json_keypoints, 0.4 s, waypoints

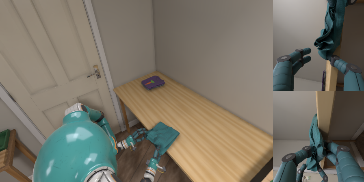R 439 -47 760, 85 53 7, 8 1 -100, 2, tips 0 -13 143, 12 6 144, -12 5 145. L 417 87 797, 97 -16 18, 18 1 -98, 37, tips 0 28 145, 12 -27 146, -12 -27 146. Base. Camera 113 -489 1654, 36 72 -59, 85 -52 -12
{"right": {"points": [337.3, -109.8, 750.9, 438.1, -46.7, 770.4, 439.9, -46.6, 748.6], "thumb": [0.0, -13.3, 143.2], "index": [11.5, 5.6, 144.4], "middle": [-11.5, 5.5, 144.6]}, "left": {"points": [300.3, 106.8, 776.3, 421.9, 87.5, 769.3, 411.7, 87.1, 825.4], "thumb": [0.0, 27.5, 144.7], "index": [11.5, -26.5, 146.2], "middle": [-11.5, -26.7, 146.4]}, "base": [0.0, 0.0, 0.000]}

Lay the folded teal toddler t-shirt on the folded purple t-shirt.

{"right": {"points": [337.9, -109.3, 750.6, 438.8, -46.3, 769.1, 440.4, -46.2, 749.2], "thumb": [0.0, 5.8, 133.8], "index": [11.5, -10.2, 136.4], "middle": [-11.5, -10.5, 136.4]}, "left": {"points": [304.9, 135.8, 780.2, 425.8, 116.5, 778.0, 417.1, 116.3, 825.3], "thumb": [0.0, 21.7, 143.9], "index": [11.5, -21.1, 145.3], "middle": [-11.5, -20.3, 145.9]}, "base": [-0.2, 0.0, 0.000]}
